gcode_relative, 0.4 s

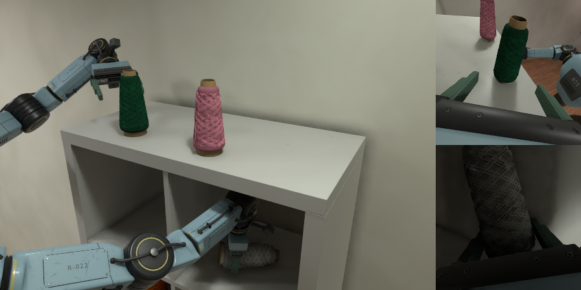R 643 -236 31, 10 22 -97, -62 -75 -23, 82. L 523 117 472, -19 -87 -46, -97 23 -2, 110. Camera 61 -820 701, 62 69 -37, 74 -67 0

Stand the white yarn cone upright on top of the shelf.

T1 G91 G1 X-0.2 Y-0.2 Z-0.2 A0.1 B0.0 C0.1 S77.1
